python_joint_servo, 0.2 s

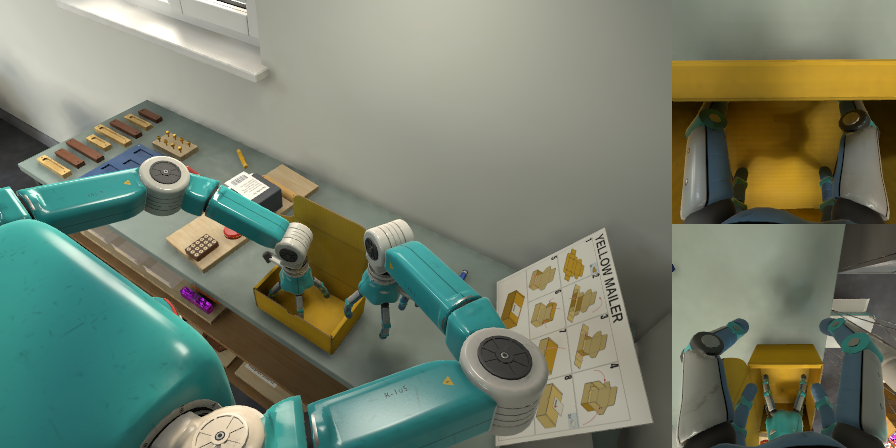R joints 80 61 -81 105 -89 78 105, 452 -245 954, 0 1 -100, -70 71 0, 99, tips 0 -56 123, 57 0 124, 0 56 123, -56 0 123. L joints 83 7 -96 62 90 -66 -64, 452 -34 812, 1 0 -100, 71 70 1, 126, tips 0 72 123, 73 0 123, 0 -75 122, -73 0 123. Torso joints 476. Base. Camera -2 -419 1699, 59 37 -72, 56 -83 3
right.servo_j([1.395, 1.066, -1.421, 1.833, -1.547, 1.354, 1.836])
right.gripper.move(0.099)
right.move_thumb(0.000, -0.056, 0.123)
right.move_index(0.057, 0.000, 0.124)
right.move_middle(0.000, 0.056, 0.123)
right.move_ring(-0.056, 0.000, 0.123)
left.servo_j([1.447, 0.117, -1.670, 1.080, 1.570, -1.155, -1.109])
left.gripper.move(0.126)
left.move_thumb(0.000, 0.072, 0.123)
left.move_index(0.073, 0.000, 0.123)
left.move_middle(0.000, -0.075, 0.122)
left.move_ring(-0.073, 0.000, 0.123)
torso.move(0.476)
base.move(0.000, 0.000, 0.000)

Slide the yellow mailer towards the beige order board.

right.servo_j([1.394, 1.062, -1.423, 1.822, -1.550, 1.354, 1.829])
right.gripper.move(0.100)
right.move_index(0.057, 0.000, 0.123)
right.move_middle(0.000, 0.057, 0.123)
left.servo_j([1.418, 0.119, -1.669, 0.932, 1.609, -1.148, -1.261])
left.gripper.move(0.117)
left.move_thumb(0.000, 0.071, 0.124)
left.move_index(0.069, 0.000, 0.124)
left.move_middle(0.000, -0.068, 0.125)
left.move_ring(-0.072, 0.000, 0.123)
torso.move(0.477)
